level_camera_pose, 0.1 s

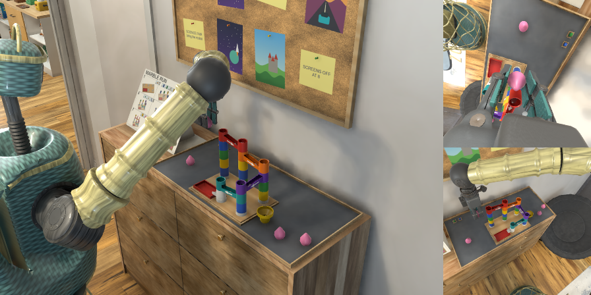R -76 770 1577, 0 100 1, 76 -1 65, 34. Base. Camera 1026, -1 49 87, 100 3 0
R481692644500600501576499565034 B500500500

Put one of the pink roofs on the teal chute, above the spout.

R484689632500600500576500565000
